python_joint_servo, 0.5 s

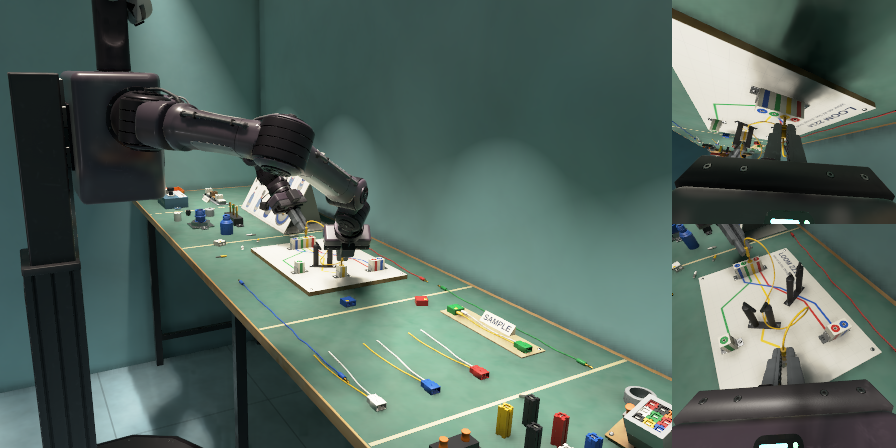R joints 84 57 -111 94 -25 18 64, 554 -151 72, 26 65 -71, 93 -38 0, 7. L joints 83 51 -110 86 -26 22 64, 584 144 71, 25 -66 -71, 93 37 -2, 7. Torso joints 729. Base. Camera -150 -1386 526, 47 85 -25, 88 -48 2
right.servo_j([1.472, 0.990, -1.938, 1.640, -0.439, 0.309, 1.109])
right.gripper.move(0.007)
left.servo_j([1.457, 0.891, -1.912, 1.497, -0.456, 0.383, 1.117])
left.gripper.move(0.007)
torso.move(0.729)
base.move(0.000, 0.000, 0.000)

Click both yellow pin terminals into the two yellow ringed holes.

right.servo_j([1.449, 0.976, -1.941, 1.617, -0.422, 0.313, 1.099])
right.gripper.move(0.000)
left.servo_j([1.442, 0.875, -1.915, 1.477, -0.452, 0.379, 1.111])
left.gripper.move(0.000)
